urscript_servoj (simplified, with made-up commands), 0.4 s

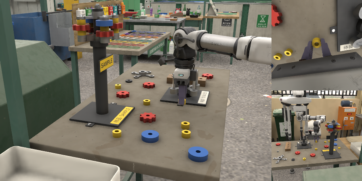R joints -52 93 88 100 87 91 149, 757 17 897, 0 0 -100, -30 -95 0, 25. Torso joints 613. Base. Camera 903 982 1265, 2 -94 -33, -100 -2 0
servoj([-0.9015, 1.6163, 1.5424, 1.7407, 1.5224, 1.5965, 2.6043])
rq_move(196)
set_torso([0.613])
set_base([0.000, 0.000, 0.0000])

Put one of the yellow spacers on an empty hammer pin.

servoj([-0.7658, 1.7184, 1.4430, 1.6652, 1.4055, 1.6833, 2.5251])
rq_move(222)
set_base([0.000, 0.000, -0.0001])
